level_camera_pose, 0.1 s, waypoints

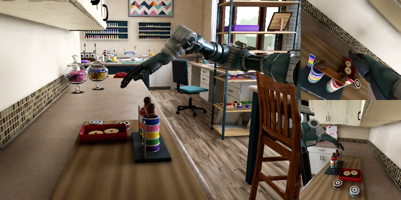R -10 163 885, -13 99 -5, -98 -14 -13, 18, tips 59 97 80, 22 128 111, 4 134 117, -17 132 108, -42 114 93. Base. Camera 366, 0 22 98, 100 0 0
R497541471487599495402486487018t500500500i500500500m500500500r500500500l500500500 B500500500

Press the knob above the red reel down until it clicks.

R497541471488599495402487487000t476460508i495424514m502410465r507408476l517430492
